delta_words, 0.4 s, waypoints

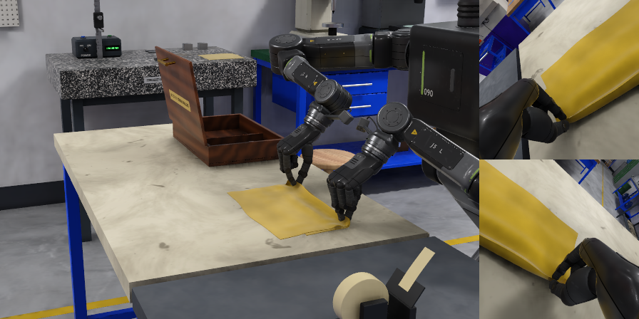R 135 513 1555, 0 100 0, -94 0 -35, 0, tips 16 36 123, 17 51 124, 6 45 63, -10 43 56, -22 42 51. L 220 513 1326, 0 100 0, 94 0 35, 0, tips 16 -37 125, 17 -50 125, 6 -45 63, -10 -43 56, -22 -42 51. Base. Camera 535, 0 28 96, 100 0 0

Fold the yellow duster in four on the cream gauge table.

R right 1 up 7 near 1 ccw 1 open 45t500465501i498536503m500500508r500498509l501498506 L left 1 up 7 away 1 cw 1 open 46t500536500i499458500m500501511r500503506l500502504 B500500500
